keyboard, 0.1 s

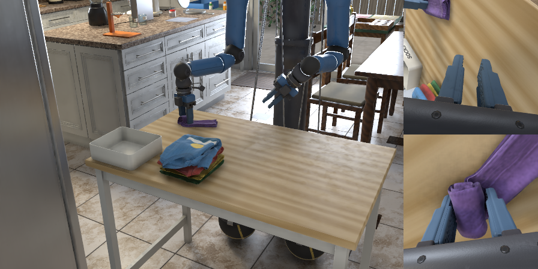R -91 708 1732, 4 100 -4, 64 -5 -77, 40. L 253 596 1621, -69 71 14, 69 71 -14, 22. Base. Camera 1505, -1 41 91, 100 3 0

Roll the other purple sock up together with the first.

R> s2 i1 j1 x5
